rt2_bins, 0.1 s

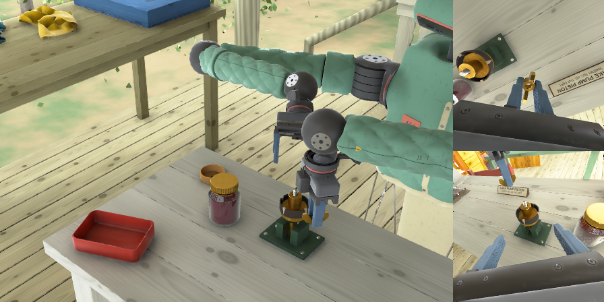R 638 -85 159, 66 54 -51, 63 -78 0, 91. L 784 89 159, 0 0 -100, 56 83 0, 20. Camera 1557 630 902, -58 -61 -53, -72 69 0

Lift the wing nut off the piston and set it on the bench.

0 140 138 121 131 125 128 44 132 134 118 128 127 97 254
